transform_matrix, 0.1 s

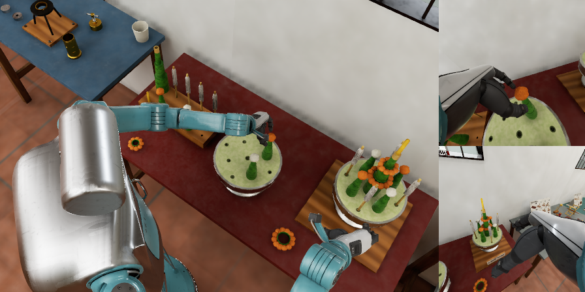R 574 -237 552, 17 55 -82, 96 -29 0, 96, tips 15 -12 123, 21 106 124, 4 106 125. L 592 220 284, 27 -20 -94, -64 -76 -2, 29, tips 22 -15 124, 21 -78 126, 5 -40 64. Camera 165 -466 1533, 18 48 -86, 94 -33 1
right matrix: 0.238 0.957 0.165 0.574 0.780 -0.289 0.554 -0.237 0.578 -0.003 -0.816 0.552; gripper: 0.096; thumb: 0.015 -0.012 0.123; index: 0.021 0.106 0.124; middle: 0.004 0.106 0.125
left matrix: 0.716 -0.644 0.271 0.592 -0.613 -0.765 -0.198 0.220 0.335 -0.024 -0.942 0.284; gripper: 0.029; thumb: 0.022 -0.015 0.124; index: 0.021 -0.078 0.126; middle: 0.005 -0.040 0.064

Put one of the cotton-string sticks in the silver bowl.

right matrix: 0.238 0.957 0.166 0.573 0.781 -0.290 0.554 -0.236 0.578 -0.002 -0.816 0.552
left matrix: 0.716 -0.644 0.271 0.571 -0.613 -0.765 -0.198 0.258 0.335 -0.024 -0.942 0.285; index: 0.021 -0.079 0.126
